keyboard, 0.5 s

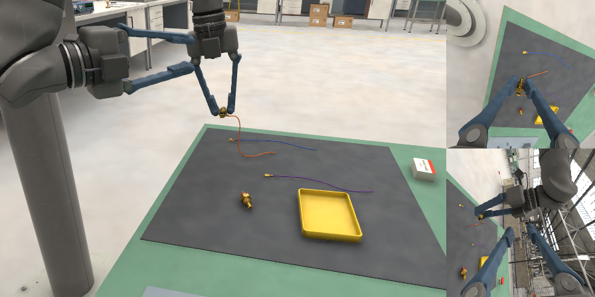R -65 124 595, 81 0 58, 0 -100 0, 30. L 6 257 697, 17 99 -1, 98 -17 -4, 16. Camera 365, 1 46 89, 100 -3 0

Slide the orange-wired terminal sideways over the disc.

L> a18 f62 s17 x16
